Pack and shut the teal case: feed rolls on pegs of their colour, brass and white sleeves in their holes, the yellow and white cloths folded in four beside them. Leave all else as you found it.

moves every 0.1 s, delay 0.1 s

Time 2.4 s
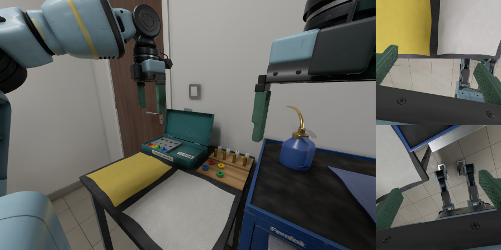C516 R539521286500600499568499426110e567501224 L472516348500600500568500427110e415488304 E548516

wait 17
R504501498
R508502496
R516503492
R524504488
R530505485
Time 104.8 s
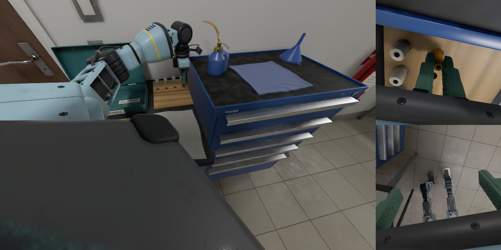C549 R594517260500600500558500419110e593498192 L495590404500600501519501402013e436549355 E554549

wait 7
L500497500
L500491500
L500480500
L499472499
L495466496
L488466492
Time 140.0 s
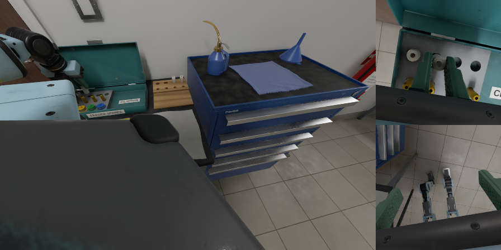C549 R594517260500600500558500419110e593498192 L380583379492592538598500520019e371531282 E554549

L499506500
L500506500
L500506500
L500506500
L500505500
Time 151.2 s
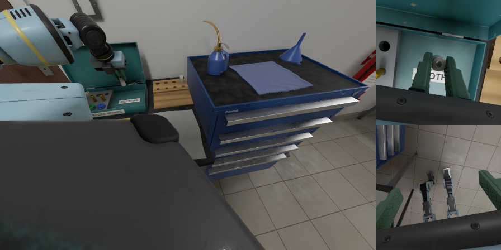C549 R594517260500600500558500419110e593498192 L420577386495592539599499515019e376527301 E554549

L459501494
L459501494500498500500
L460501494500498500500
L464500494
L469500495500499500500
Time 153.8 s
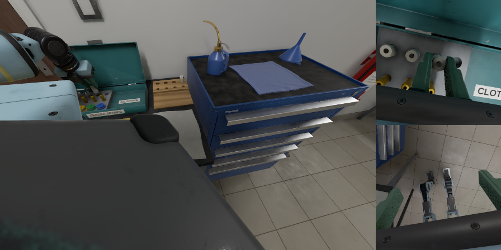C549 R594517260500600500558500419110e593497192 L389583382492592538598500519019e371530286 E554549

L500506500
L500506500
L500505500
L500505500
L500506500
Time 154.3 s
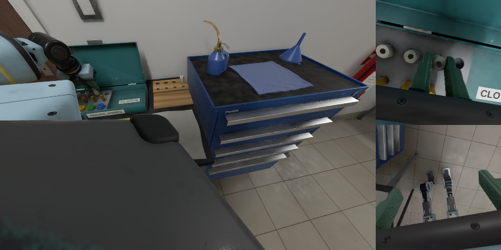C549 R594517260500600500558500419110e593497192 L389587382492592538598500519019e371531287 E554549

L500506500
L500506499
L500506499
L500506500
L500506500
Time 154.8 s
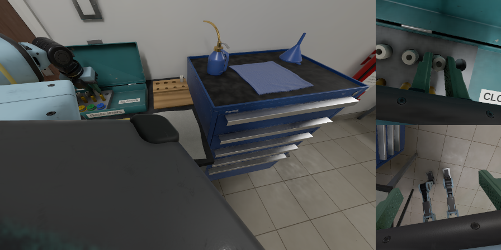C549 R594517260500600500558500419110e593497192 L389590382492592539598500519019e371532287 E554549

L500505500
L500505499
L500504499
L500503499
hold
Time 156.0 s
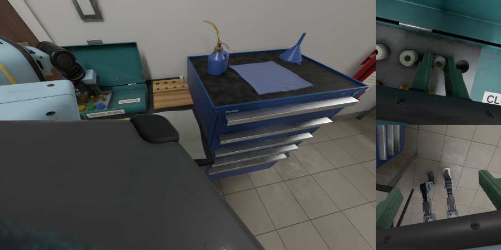C549 R594517260500600500558500419110e593497192 L389592382492592538598500519019e371532287 E554549

hold
hold
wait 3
L500496500
L500490500
L501482499
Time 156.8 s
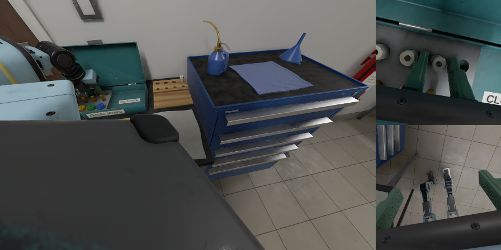C549 R594517260500600500558500419110e593497192 L389591382492592538598500519029e371531287 E554549

L503475500
L513474502500502500500
L524479504500503500500
L534487506500504500500e503497515
L539495506500505500500e504500519
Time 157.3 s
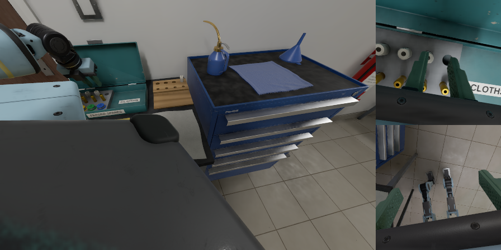C549 R594517260500600500558500419110e593497192 L397579383493592539599500517029e372527290 E554549

L540499506500505500500e505500521
L539500506500505500500
L540500506500505499500
L540500506499505500500
L540499506500505500500
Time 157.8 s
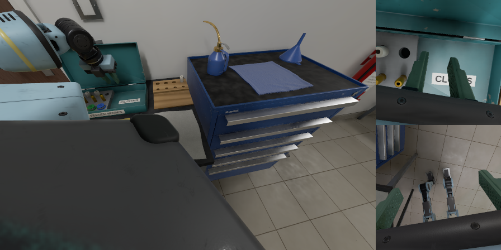C549 R594517260500600500558500419110e593498192 L418579386497592539600500507029e376527303 E554549

L539500506500505500500e510503525
L539500506500505500500e512506527
L540499506500505500500e514507529
L540499506500505499500
L540499507500505499500
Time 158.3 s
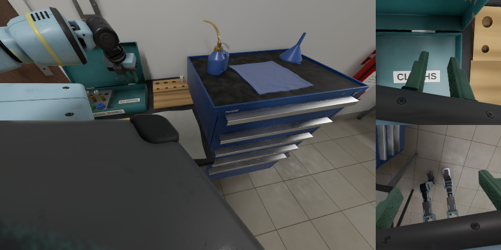C549 R594517260500600500558500419110e593497192 L438578389500592539600500499029e381528315 E554549

L539500507500505500500
L539500506500505500500
L539499508500505500500
L538499511501506500500
L537501514501510500500
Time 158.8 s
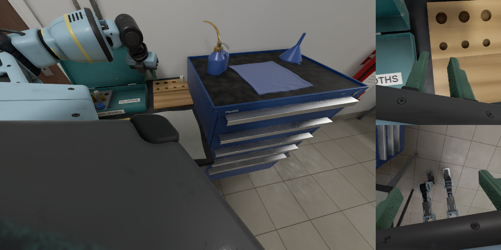C549 R594517260500600500558500419110e593498192 L461578394505592538599500489029e395534333 E554549

L534502516500514500500
L530501518500515500500
L526501519501515500500
L523502519501515500500
L521502519500515499500
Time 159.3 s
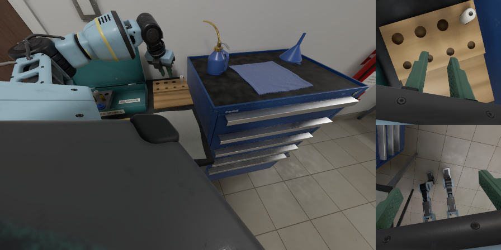C549 R594517260500600500558500419110e593497192 L477579402513592537594500466029e404539342 E554549

L521502520500516499500
L521502520501516500500
L520502518501515500500
L518502516501514500500
L514504515501511500500
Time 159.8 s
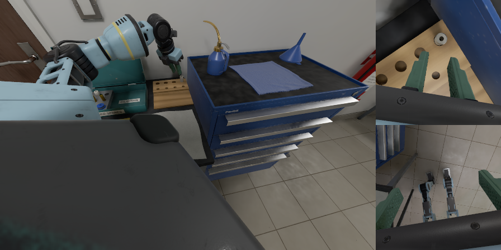C549 R594517260500600500558500419110e593497192 L489580413524592530579500439029e417545349 E554549

L510508514500507500500
L506509510500503500500
L502508506
L500505503
hold
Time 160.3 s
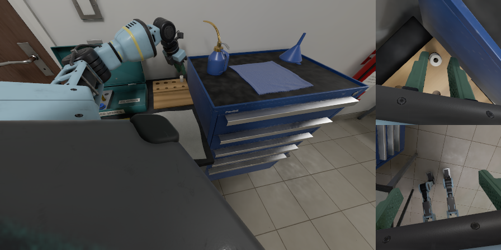C549 R594517260500600500558500419110e593498192 L493584418527592528573500432029e422547351 E554549

hold
hold
L499502500
L499504500
L500508499
L500512499
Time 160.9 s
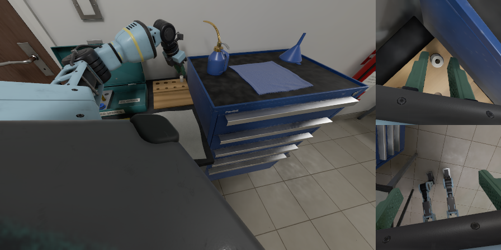C549 R594517260500600500558500419110e593498192 L492585418527592528573500432029e422547351 E554549

L500514500
L500512500
L500509500
L500506500
hold
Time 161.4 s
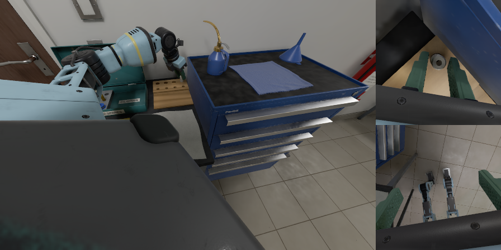C549 R594517260500600500558500419110e593498192 L492591418527592528573500432029e421548351 E554549

hold
hold
L500500500500500500496
hold
L500500500500500500496
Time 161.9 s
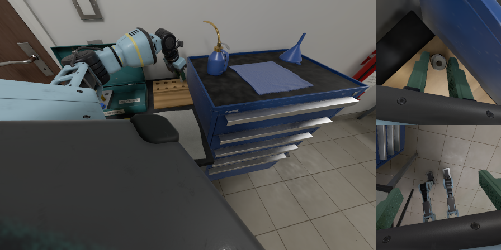C549 R594517260500600500558500419110e593498192 L492592418527592528573500432025e421548351 E554549

hold
L500500500500500500496
hold
L500500500500500500496
hold
L500500500500500500496
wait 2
L500496500
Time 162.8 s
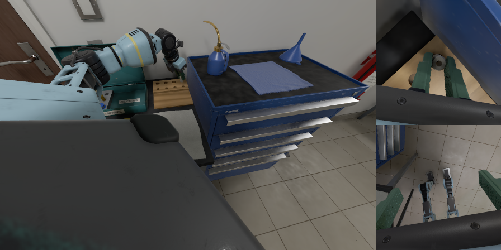C549 R594517260500600500558500419110e593498192 L492592418527592528573500432019e421548351 E554549

L500490500
L500480500e501494501
L499473499e501492501
L494471495500499500500
L489474490500496500500
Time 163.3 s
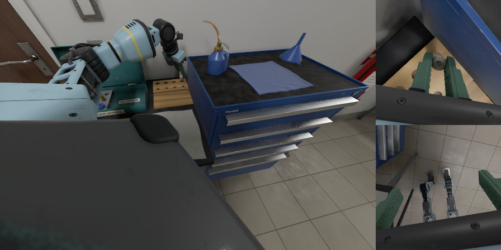C549 R594517260500600500558500419110e593497192 L492583418527592529573500432019e421546351 E554549

L486482489500491500500
L484491488500487500500
L482497486500485500500
L479499484499484500505
L477500482499484500500
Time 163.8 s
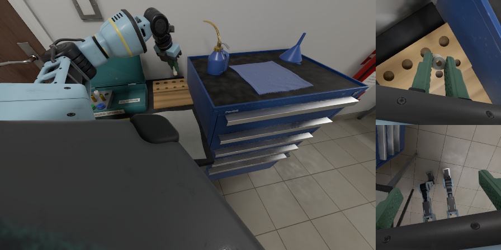C549 R594517260500600500558500419110e593498192 L484576411520592534586500449019e413543347 E554549

L477500481499485500500
L477501481499485500500
L477501482500484500500
L477500482500484500500
L476499482499485500500
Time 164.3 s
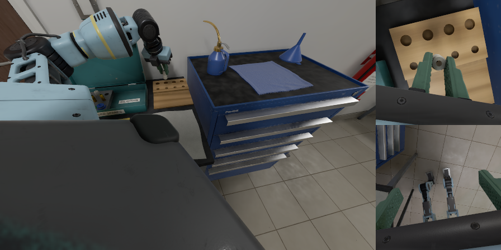C549 R594517260500600500558500419110e593498192 L470576400509592539598500479019e400537338 E554549

L474500483499485500500e484493485
L472500484500485500500e483493483
L468500486500488500500e480493479
L463501487499492500500
L460501490499495500500
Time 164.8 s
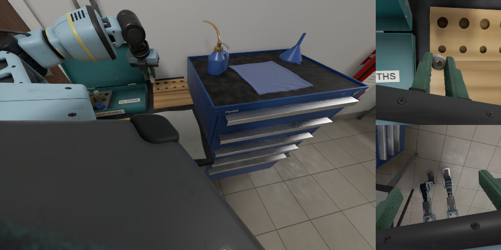C549 R594517260500600500558500419110e593498192 L453576392500592539600499503019e389532327 E554549

L460501492500496500500
L460501494500496500500
L460501494500497501500
L459501494500497501500e485496471
L459501494500496500500e486499471
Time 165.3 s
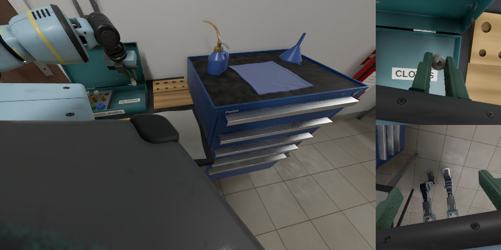C549 R594517260500600500558500419110e593498192 L434577389497592539600500508019e381528314 E554549

L459501494500496500500e488500473
L459501494500496500500
L459501494500496500500
L460501494500496500500
L464500494500497500500
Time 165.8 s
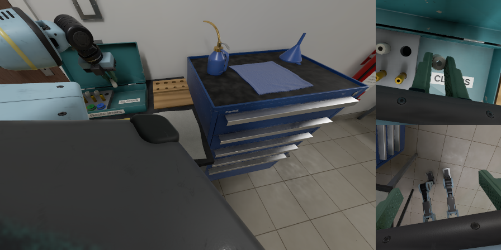C549 R594517260500600500558500419110e593498192 L409577385494592539599500516019e374527296 E554549

L469500495500497500500e495503483
L478500497e497504490
L486501498
L494500499500499501500
hold
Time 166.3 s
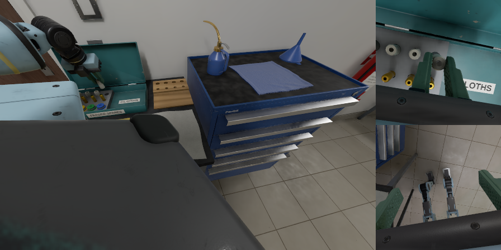C549 R594517260500600500558500419110e593498192 L399577383493592539598500519019e372528291 E554549

hold
L500500500
hold
L500501500
L500502500
L500504501
L501506500
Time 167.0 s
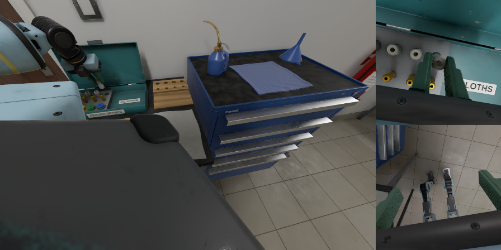C549 R594517260500600500558500419110e593498192 L399578383492592539598500520019e372528291 E554549

L501506500500500499500
L500505500
L500505500
L500506500
L501506500
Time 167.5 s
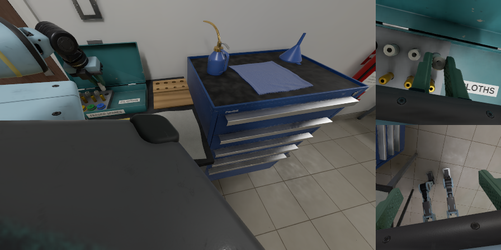C549 R594517260500600500558500419110e593498192 L399581383493592539598499520019e372529291 E554549

L500506500
L500506500
L500506500
L500505500
L500505500
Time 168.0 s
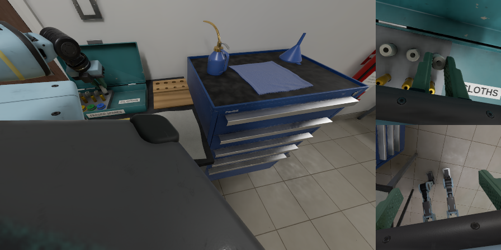C549 R594517260500600500558500419110e593498192 L399584383493592539598500520019e372529291 E554549

L500506500
L500506500
L500506500
L500505500
L500506500
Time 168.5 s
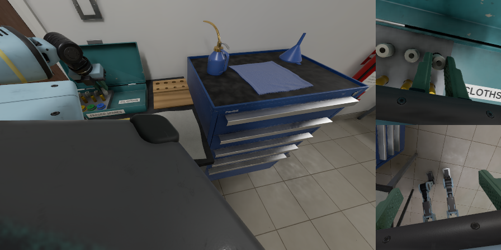C549 R594517260500600500558500419110e593498192 L399587383493592539598500519019e372530291 E554549

L500506500499500500500
L500506500
L500506499
L500506499e499505499
L500505500
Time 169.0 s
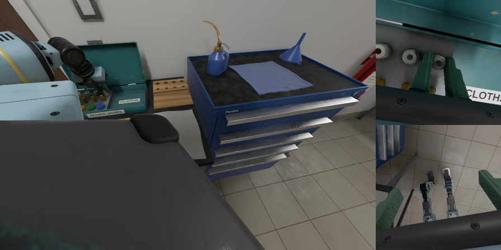C549 R594517260500600500558500419110e593498192 L399591383493592538598500519019e372531292 E554549

L500505500
L500504500
L500500500
hold
hold
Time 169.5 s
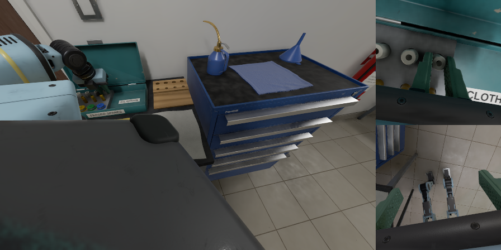C549 R594517260500600500558500419110e593497192 L399592384492592539598500519019e372532292 E554549

hold
hold
hold
L500500500500500500511
hold
hold
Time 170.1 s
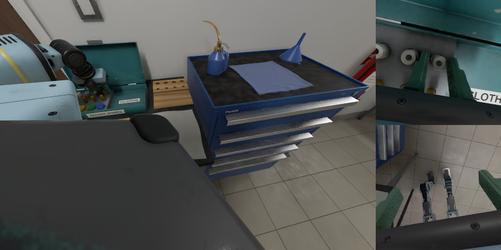C549 R594517260500600500558500419110e593497192 L399592383493592538598500519030e372531292 E554549

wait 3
L500496500
L500490500
L500482499
L500475499
L503470496500502500500
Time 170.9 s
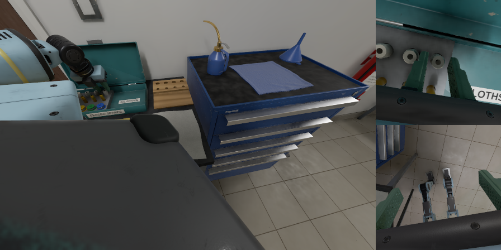C549 R594517260500600500558500419110e593497192 L399587383493592538598500519030e372530291 E554549

L505470491499504501500e500494494
L508476487498508502500
L510482485497512502500
L512486481496514502500
L513488479496515502500
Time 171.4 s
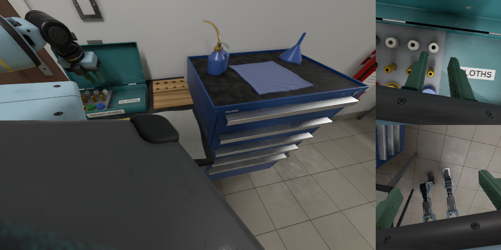C549 R594517260500600500558500419110e593497192 L403573377496593536600502505030e372526287 E554549

L514488477497515502500e498503490
L515488476497514503500e496515494
L513490479496514503500e496521499
L510493483496514502500e498519503
L508495487496514502500e499511503
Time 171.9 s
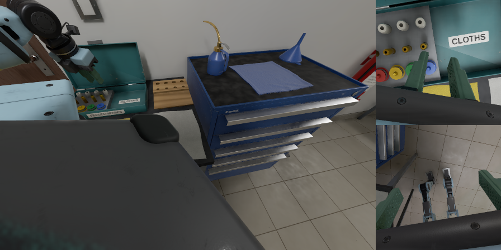C549 R594517260500600500558500419110e593498192 L410567366500595531598506481030e371531284 E554549

L507496489496515502500
L507496489496515502500
L506496489497514502500
L506496488497514503500
L507496488496514503500
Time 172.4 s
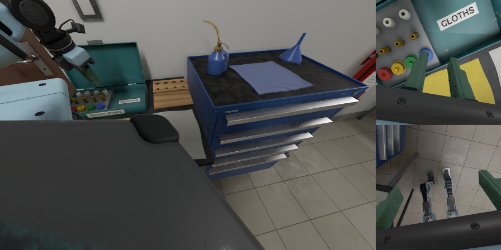C549 R594517260500600500558500419110e593497192 L413565360504597524589508454030e370533284 E554549

L507496487496514502500
L507497487497514502500
L506496487497515502500e500502501
L506496488496515502500e500503504
L507496487496514503500
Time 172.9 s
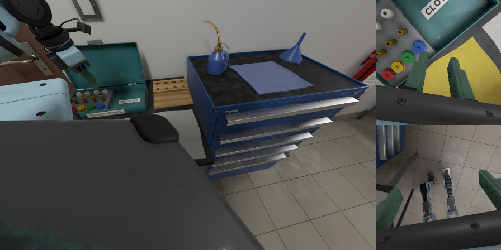C549 R594517260500600500558500419110e593498192 L417562353505598517573508432030e371533284 E554549

L507496487496514503500
L507496487496514502500
L506496487497514502500e501493499
L506496487497514502500
L506496487496515502500
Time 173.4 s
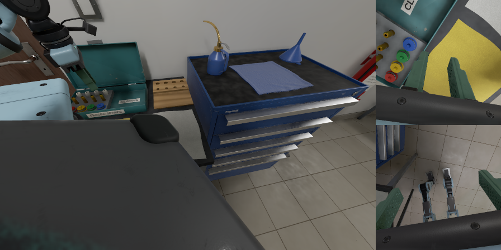C549 R594517260500600500558500419110e593497192 L421560346504599509552506415030e371531285 E554549

L506496488496515503500
L506496488497514503500
L506497488497513502500
L505497489497511502500
L503498493498508501500
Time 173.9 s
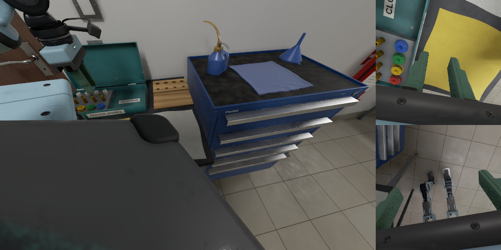C549 R594517260500600500558500419110e593498192 L424558339501600503527502404030e371530287 E554549

L502499496499504500500
L501499498499502500500
hold
hold
hold
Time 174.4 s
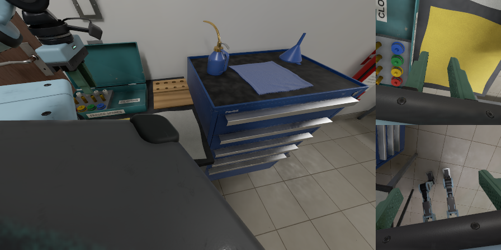C549 R594517260500600500558500419110e593498192 L425557337500600500519500402030e372529288 E554549

L501501501
L503500502 B500500503
L506500502500501500500 B499500506
L509500503500502500500 B498500509
L512500504500503500500 B498501511
L514500505500503500500 B498501514
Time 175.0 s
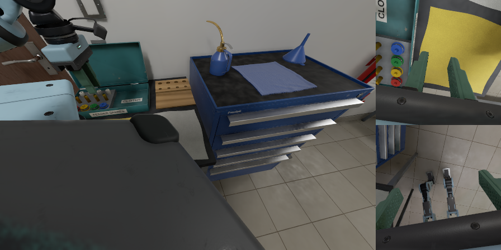C549 R594517260500600500558500419110e593498192 L429557338500600500517500401030e373528292 E554549

L517500507500503500500e506499521 B498501516
L519500507500504500500 B497500518
L521500506500504500500 B497501520
L522500506500504500500 B497501522
L523500507500504500500 B497501523
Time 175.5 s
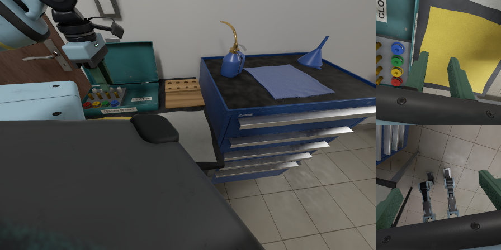C549 R594517260500600500558500419110e593497192 L440557342500600500510500400030e377526304 E554549

L524501507500505500500 B497501523
L525500506500505499500 B496501523
L524500505500504499500 B496501522
L523500504500504500500e515504527 B497501522
L523500504500505500500e516506527 B497500521
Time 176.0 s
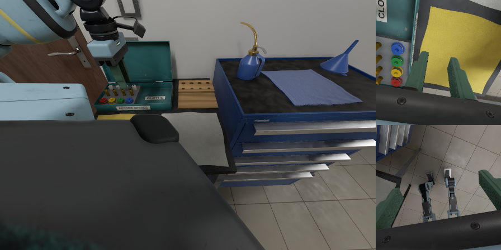C549 R594517260500600500558500419110e593498192 L453557345500600500501500400030e384526319 E554549

L522500504500504500500 B497500520
L520500503500503500500 B497501518
L517500503500503500500 B498501517
L514500503500503500500 B498501514
L512500501500503500500 B498500512
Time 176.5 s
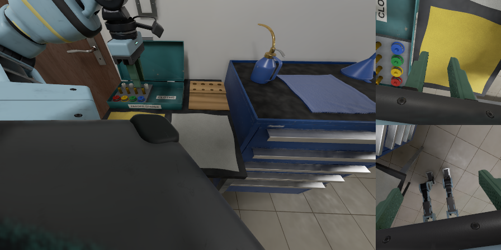C549 R594517260500600500558500419110e593497192 L463557347500600500495500400030e392529330 E554549

L510500500 B499500508
L506500500 B499500506
hold
hold
L500500500
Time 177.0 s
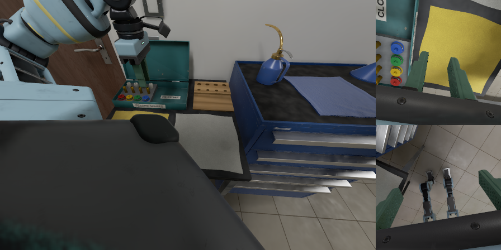C549 R594517260500600500558500419110e593497192 L465557347500600500493500400030e395530333 E554549

hold
hold
hold
L501500500
L505500500500501500500 B499500504
L511500501500502500500 B499500509
